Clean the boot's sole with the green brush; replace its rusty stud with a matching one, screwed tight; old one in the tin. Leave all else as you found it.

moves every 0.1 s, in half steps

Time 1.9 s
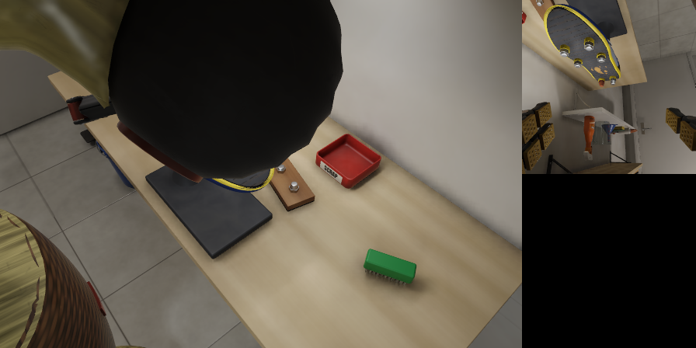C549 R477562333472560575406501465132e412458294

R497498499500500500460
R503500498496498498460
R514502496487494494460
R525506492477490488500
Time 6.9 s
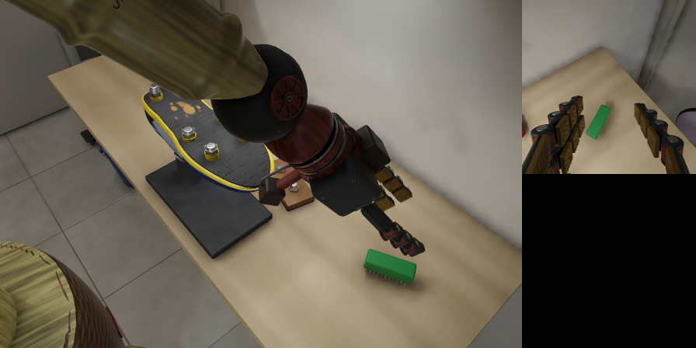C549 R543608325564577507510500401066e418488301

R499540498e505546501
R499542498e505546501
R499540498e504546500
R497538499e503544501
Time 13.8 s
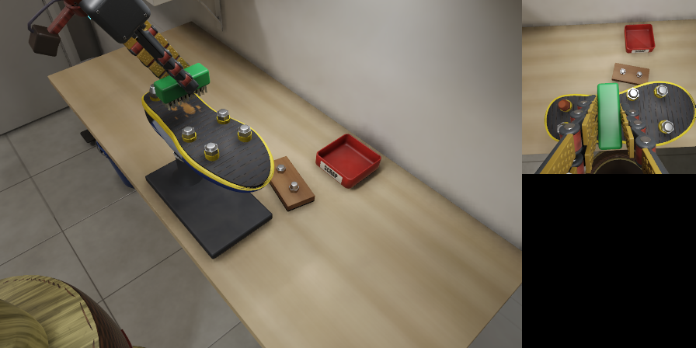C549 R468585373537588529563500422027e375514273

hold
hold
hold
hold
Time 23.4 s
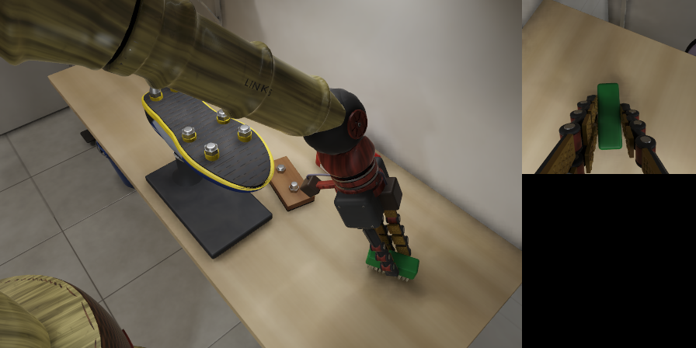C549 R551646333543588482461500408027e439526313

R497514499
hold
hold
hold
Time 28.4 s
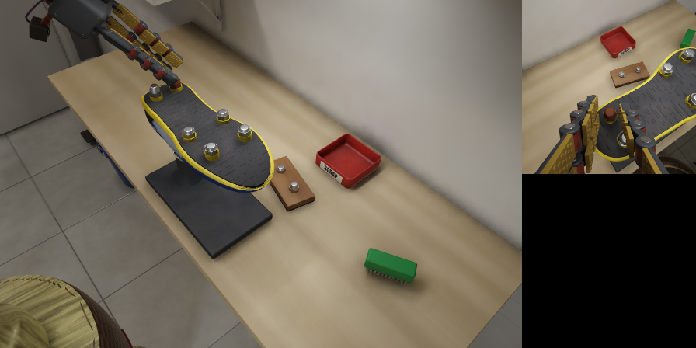C549 R459594391561579508514500401027e393512287

R504506500501534502500
R502504499501534502500
R502506499501532502500
R503506498499524503500
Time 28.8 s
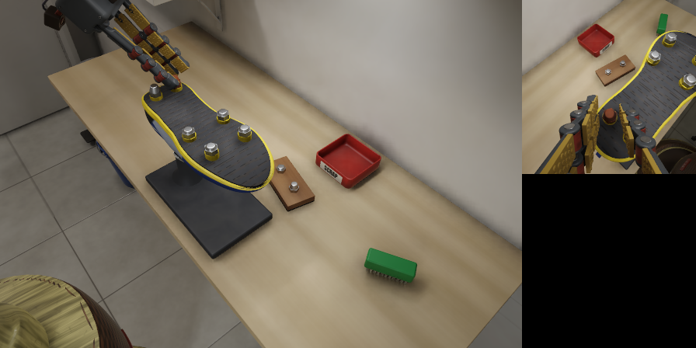C549 R460596392559580494489500401027e395512297

R502502496499516503500
R501498497500508500500
hold
hold
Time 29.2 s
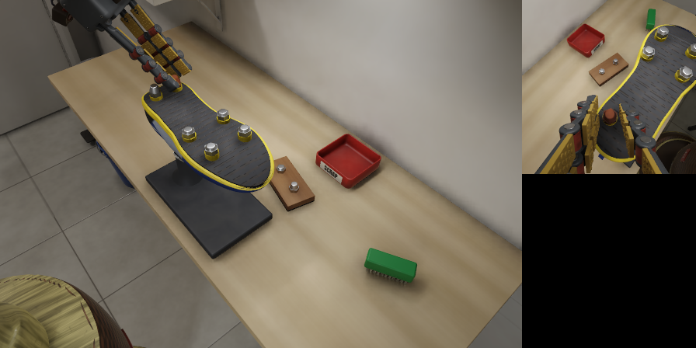C549 R461597392558581489481500402027e396512301

hold
R500498496501502502473
hold
hold
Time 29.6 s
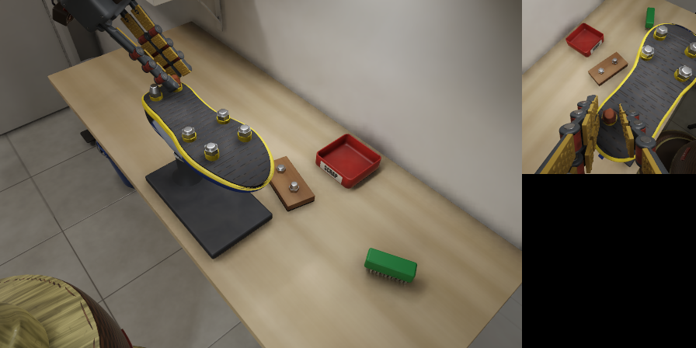C549 R461597392557581488481500402027e396512301

R501496497
hold
R499496498502498499500
R499496498502490499500
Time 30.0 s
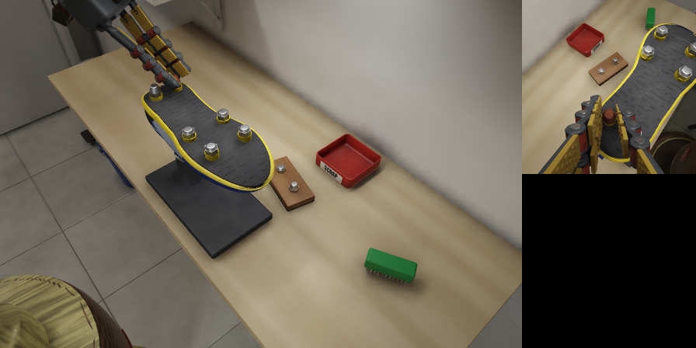C549 R461597392558581489482500402018e396512301

R501496497500482500500
R500496496500466500500
R500496496500452500500
R500496496500438500500
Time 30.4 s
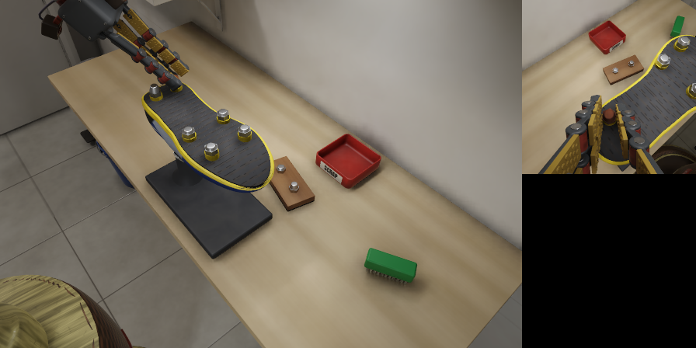C549 R461597391558581507510501400017e394512291

R500496496497432499500
R499498494497430499500
R499498494496432498505
R497498495496440498500
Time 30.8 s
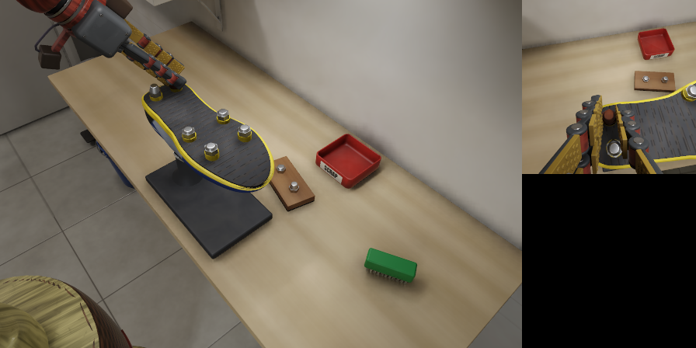C549 R461597391547581535558502418016e386514276

R497498495496448498510
R497498495496460498500
R498496497498474497500
R501496497499494498500
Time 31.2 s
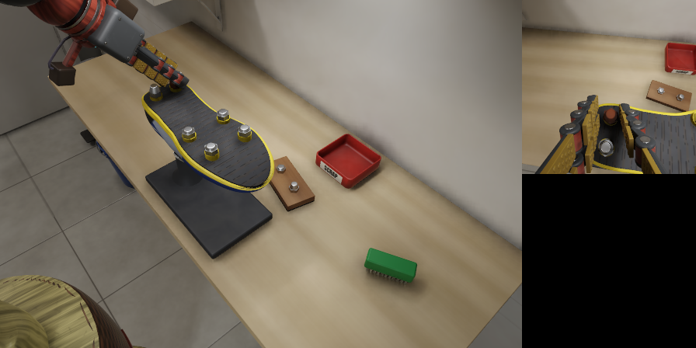C549 R461597391538581546576501435026e380514273

R500498496497514499500
R498498497498532501500
R499498498500546500500
R500496500500554500500
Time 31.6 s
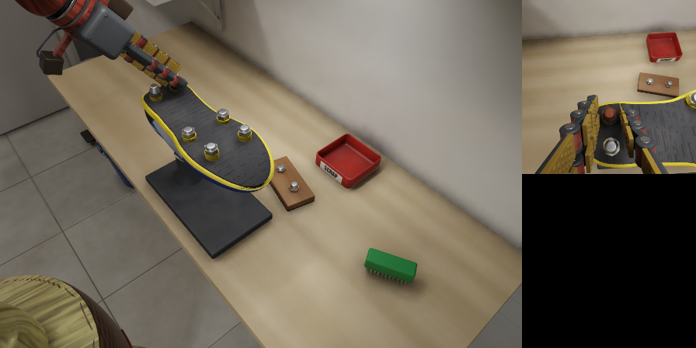C549 R461597391548581534558500418027e384514274

R500496500502564499500
R501496502502574499500
R500496500500578500500
R500498500500576500486
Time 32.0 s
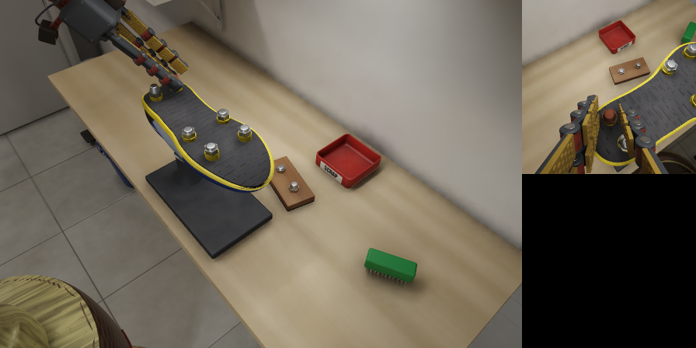C549 R461597391558581509515500401027e393512288

R500498500500560500500
R501498497500542500500
R499496494500516500500
R499496494502488499500
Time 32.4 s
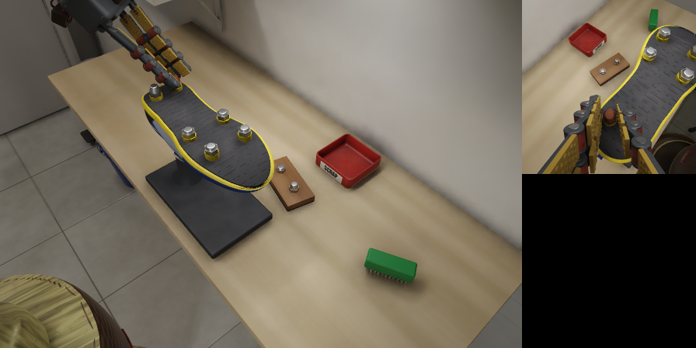C549 R461597392558581491485500401019e396512300

R499496494502462499500
R499496494500440500500
R499496494498428501500
R499496494498422501500
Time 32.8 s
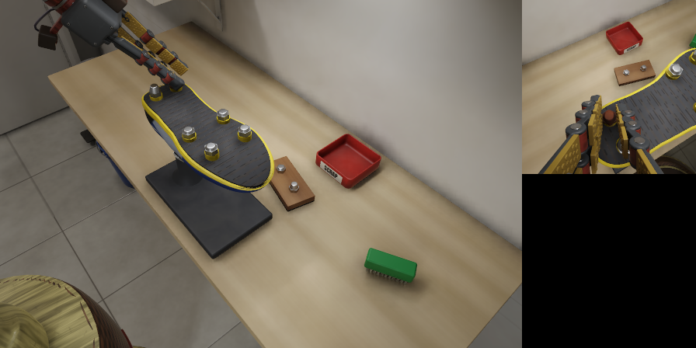C549 R461597391556581518529501404018e392513285

R496498493497426499505
R495498491497436499500
R495498491495442499510
R496498493497454499509
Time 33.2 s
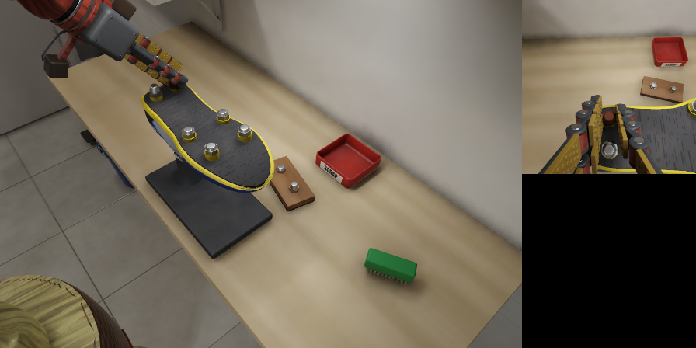C549 R461597391542581542569501428018e383514273

R496498493497466499500
R501496497497488499500
R502498499497512499500
R500500500500532500500
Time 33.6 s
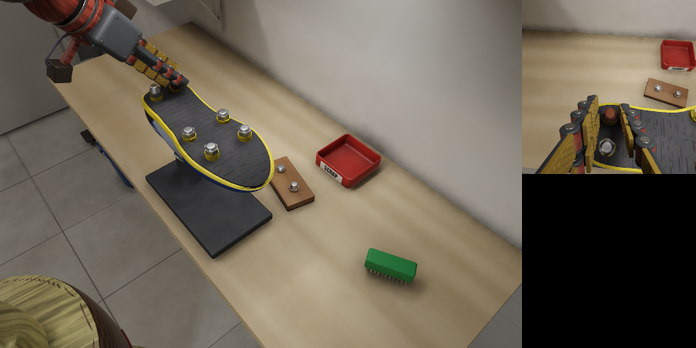C549 R461597391541581542571500430026e381514274

R499498498500546500500
R499494498500554500500
R500494500502564499500
R500496500502574499500
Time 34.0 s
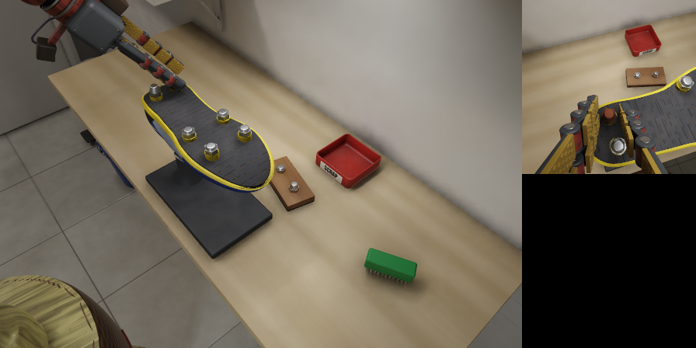C549 R461597391555581521536500407026e389513279

R501496502502576499500
R500498500500574500486
R499498498500562500500
R499498498501542502500
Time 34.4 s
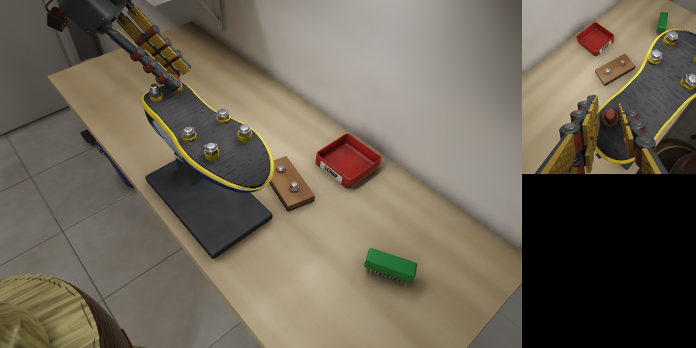C549 R461597392559581493488500401026e395512297

R500498496501514502500
R500496493500488500500
R499496494502462499500
R500496496500440500500
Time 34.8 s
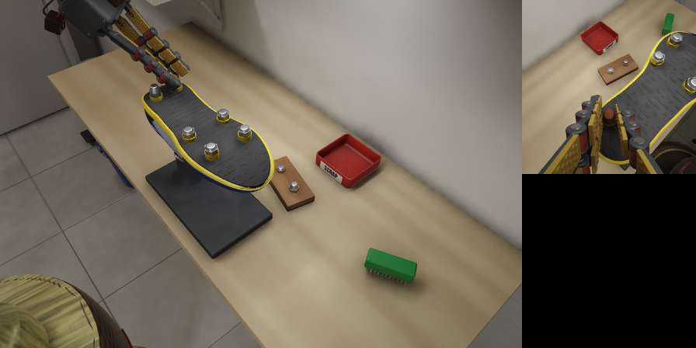C549 R461597392559581502502501400017e395512294

R499496494500428500500
R499498494498424501500
R499498494497426499500
R499498494497436499500
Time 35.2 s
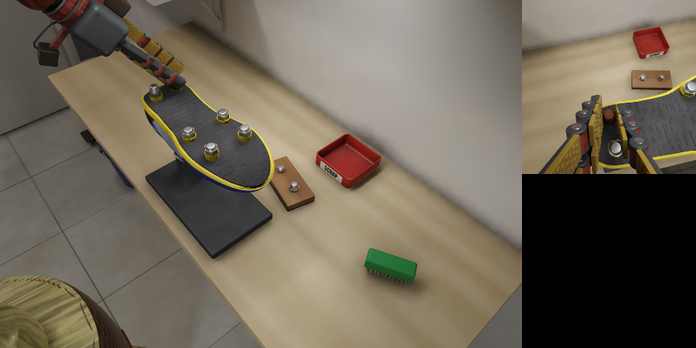C549 R461597391549581533554502416017e387514277

R497500495496444498510
R497498495496454498500
R497498495497466499500
R498498497497480499500
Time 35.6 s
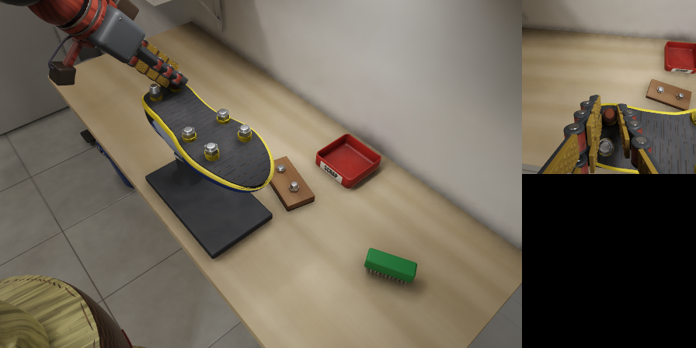C549 R461597391537581546577501436023e380514273

hold
hold
hold
hold
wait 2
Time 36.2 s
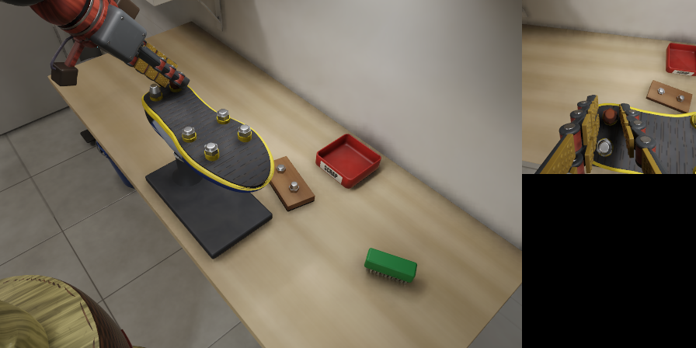C549 R461597391537581546578500437027e380514274

hold
R500496496
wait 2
R501498497502510499500
R502498499502524499500
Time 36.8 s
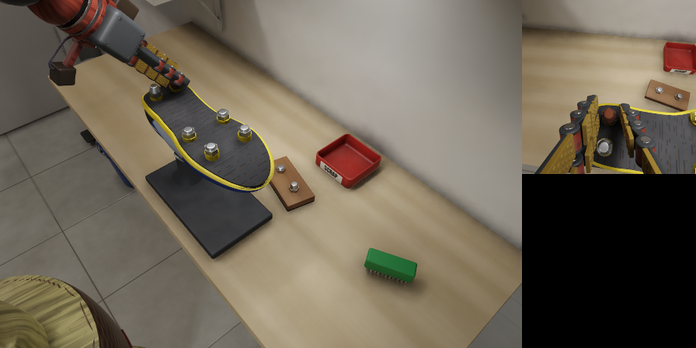C549 R461597391539581544574500433027e381514273

R499498498500538500500
R499498498500546500500
R500496500500554500500e535500528
R498494501500568500500
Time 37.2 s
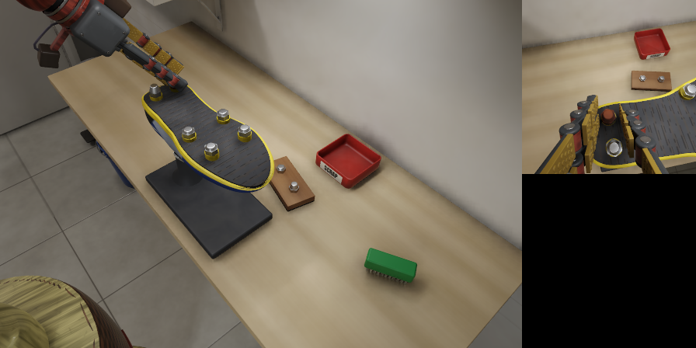C549 R461597391552581527546500411027e387514276

R498496501500578500500
R499496503502578499500
R500498500502572499485
R499498498500556500500
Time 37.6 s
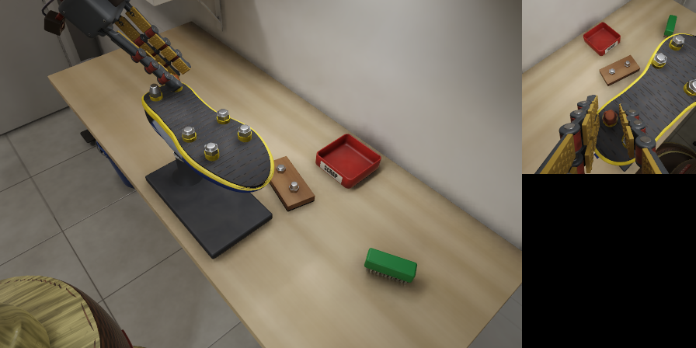C549 R461597392559581496493500400027e394512294

R498498497500534500500
R499498494500506500500
R500498493500482500500
R500496493501456502500
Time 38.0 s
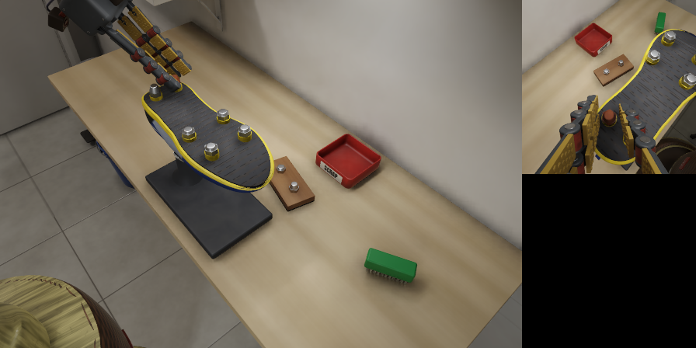C549 R461597392559581496494499400024e395512297

R499496494501436502500
R499496494500426500500
R499498494500422500500
R499498494498428501500
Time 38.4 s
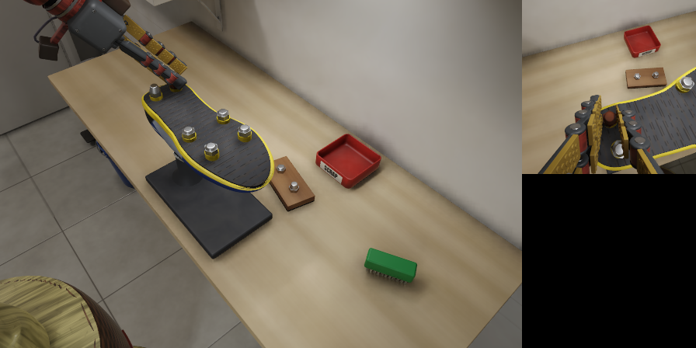C549 R461597392552581528546501411018e389514279

R497498490497438499500
R498500492497446499510
R498498492496458498509
R498498492496472498500
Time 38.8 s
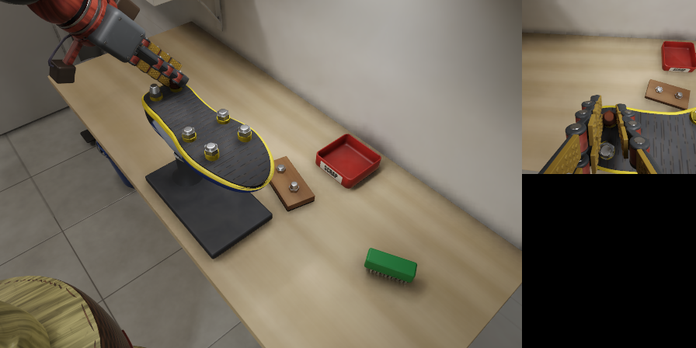C549 R461597391538581545575502434019e381515273

R499498494496494498500
R501496497497518499500
R500498500497536499500
R500498500500548500500
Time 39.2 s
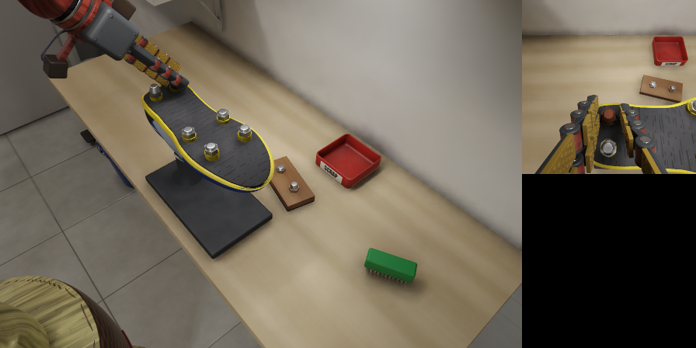C549 R461597391545581537564500423026e383514274

R499496498502556499500
R499496498502566499500
R498496501502574499500
R499498503500576500500
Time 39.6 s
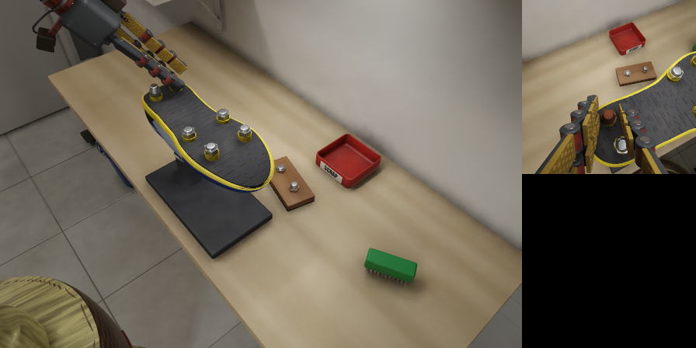C549 R461597391558581512520500402026e391513283

R500498500500574500486
R499498498500558500500
R498498497501536502500
R499498494501510502500
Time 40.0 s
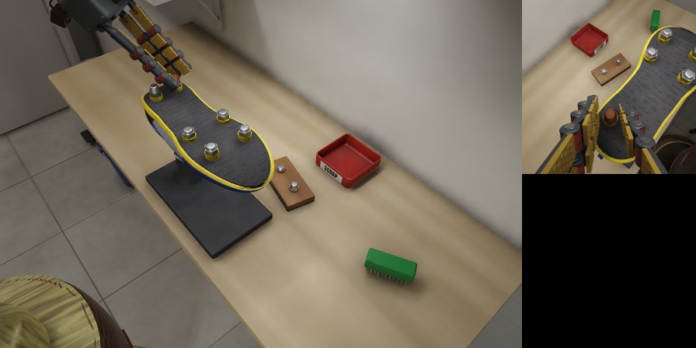C549 R461597392558581490484500401026e396512299

R500498493500484500500
R500496493500458500500
R499496494500438500500
R499496494500426500500
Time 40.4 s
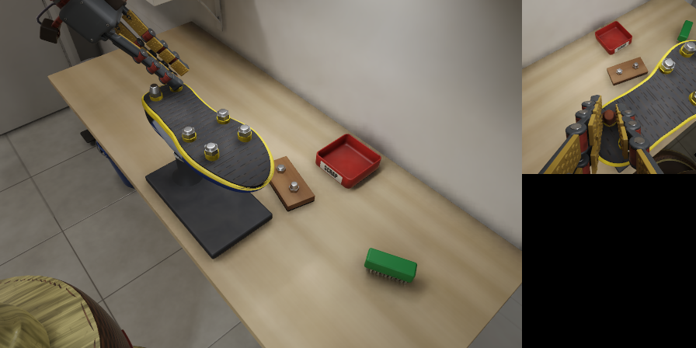C549 R461597391558581511518501402017e393513288

R499498494500422500500
R498498492497428499500
R498498492495438499504
R498498492495446499510
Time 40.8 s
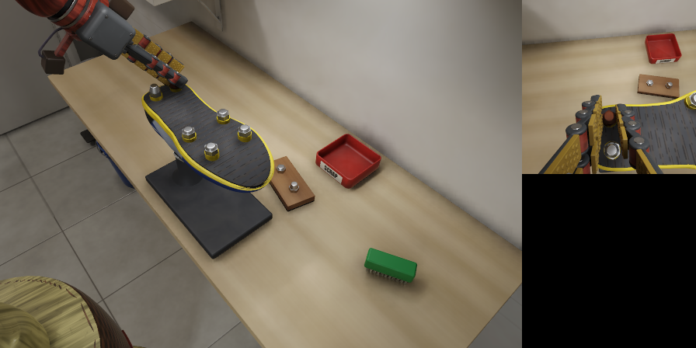C549 R461597391545581539564501423017e384515274

R499498494496456498509
R499498494496470498500
R499498494497494499500
R499498494497516499500
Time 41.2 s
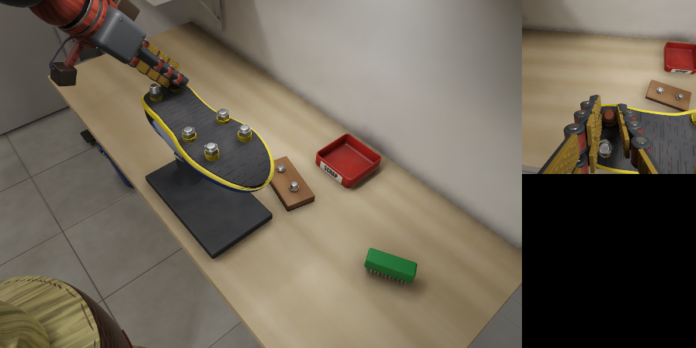C549 R461597391539581544574501433023e380515273

R498496497497534499500
R500496500499546498500
R500498500500554500500
R500498500500564500500
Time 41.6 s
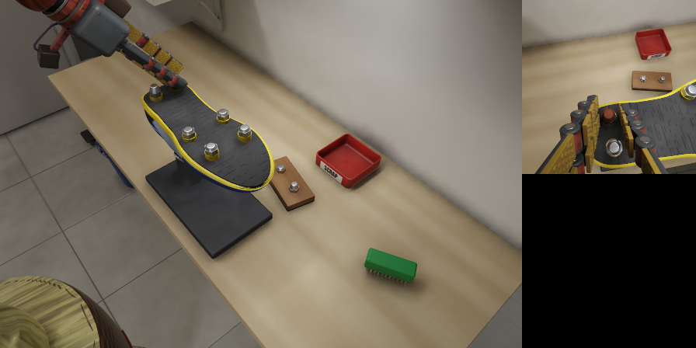C549 R461597391550581531552500415026e386514276

R498496501500574500500
R498496501502578499500
R500498500502574499486
R501498497500558500500
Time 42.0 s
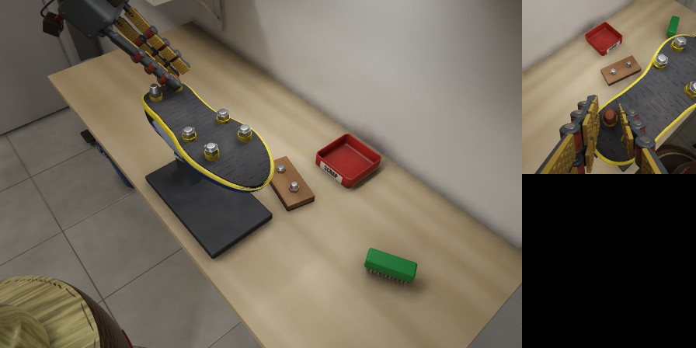C549 R461597392559580497495500400026e394512293

R501498497501540502500
R500498496501512502500
R499498494500486500500
R498496492500460500500
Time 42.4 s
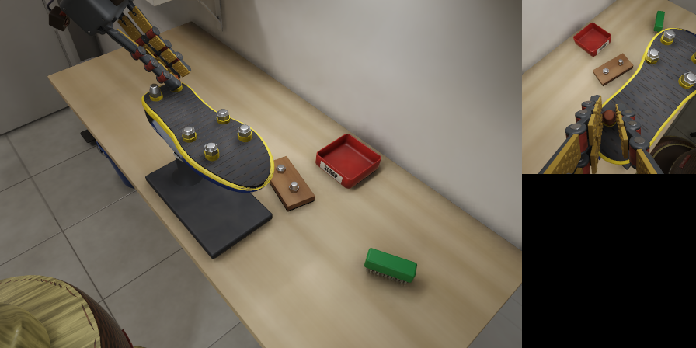C549 R461597392559581495492500400018e395512297

R499496494500440500500
R499496494500428500500
R499498494498422501500
R498498492497426499505
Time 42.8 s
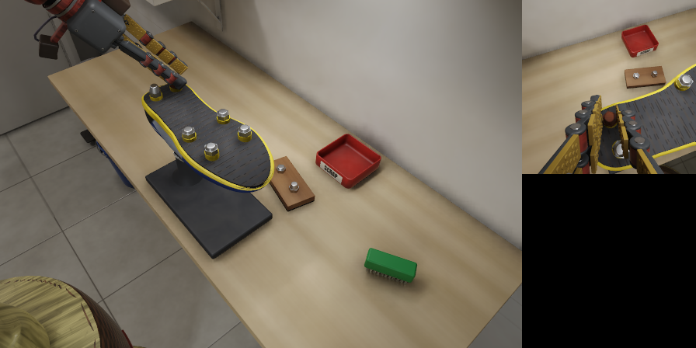C549 R461597392554581524537502407018e389514279

R497498490495436499500
R497498490495446499510
R498498492495456499509
R502494496498466497500
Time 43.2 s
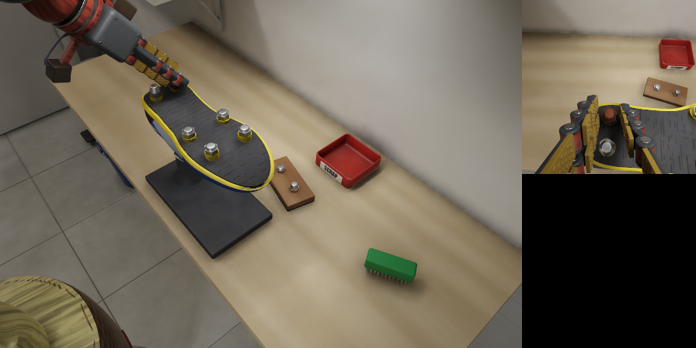C549 R461597391539581544574501433028e381515273

R503496498499480498500
R502498496500492500500
hold
hold
hold
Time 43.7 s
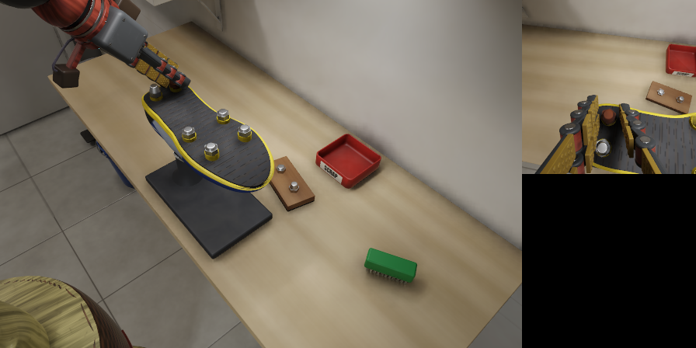C549 R461597391537581546578500438026e380515274

R501496497
hold
hold
R499496498500512500500
R496496498500524500500
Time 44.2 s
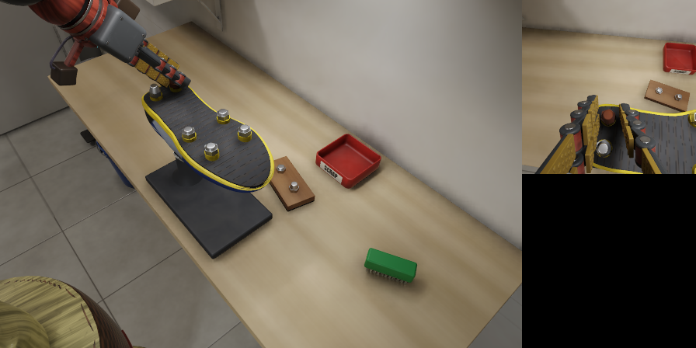C549 R461597391539581544574500433026e381514274

R496498498500538500500
R497498499500548500500
R498496501500556500500
R498496501500568500500
